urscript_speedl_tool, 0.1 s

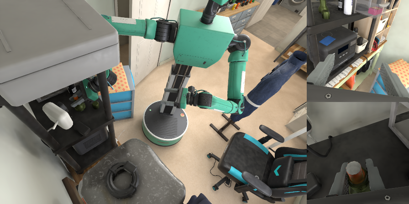R -300 688 456, -76 53 -37, -44 0 90, 28. L 152 695 540, -92 28 26, 27 2 96, 80. Camera 2021, 11 81 58, 99 -13 0

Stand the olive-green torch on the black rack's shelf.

speedl(in_tool([0.000, -0.001, 0.003, 0.00, 0.00, 0.00]), a=5) # right
rq_move(127) # right
speedl(in_tool([0.000, 0.000, 0.000, 0.00, 0.00, 0.00]), a=5) # left
rq_move(69) # left
